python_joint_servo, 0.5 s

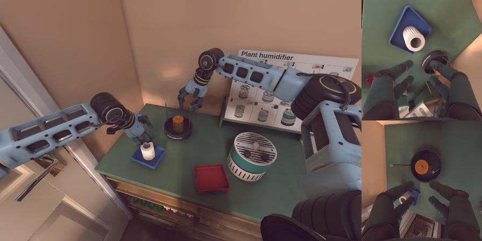R joints 102 55 -97 85 -81 72 -28, 592 -273 1045, 29 22 -93, -49 -80 -34, 28, tips 19 -22 131, 19 22 131, -19 22 131, -19 -22 131. L joints 91 17 -93 86 -96 59 58, 542 -70 996, 27 -40 -88, 93 -13 34, 32, tips 18 24 131, 19 -24 131, -19 -24 131, -19 24 131. Torso joints 712. Base. Head -24 42. Camera 131 -36 1419, 68 -30 -67, -41 -91 0
right.servo_j([1.773, 0.965, -1.693, 1.483, -1.408, 1.253, -0.494])
right.gripper.move(0.028)
right.move_thumb(0.019, -0.022, 0.131)
right.move_index(0.019, 0.022, 0.131)
right.move_middle(-0.019, 0.022, 0.131)
right.move_ring(-0.019, -0.022, 0.131)
left.servo_j([1.586, 0.302, -1.621, 1.493, -1.671, 1.036, 1.017])
left.gripper.move(0.032)
left.move_thumb(0.018, 0.024, 0.131)
left.move_index(0.019, -0.024, 0.131)
left.move_middle(-0.019, -0.024, 0.131)
left.move_ring(-0.019, 0.024, 0.131)
torso.move(0.712)
base.move(0.000, 0.000, 0.000)
head.move(-0.418, 0.735)

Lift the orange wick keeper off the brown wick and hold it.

right.servo_j([1.703, 0.516, -1.659, 0.848, -1.424, 1.366, -1.694])
right.gripper.move(0.029)
right.move_thumb(0.019, -0.023, 0.131)
right.move_index(0.019, 0.023, 0.131)
right.move_middle(-0.019, 0.023, 0.131)
left.servo_j([1.587, 0.302, -1.621, 1.494, -1.671, 1.036, 1.018])
left.move_index(0.019, -0.025, 0.131)
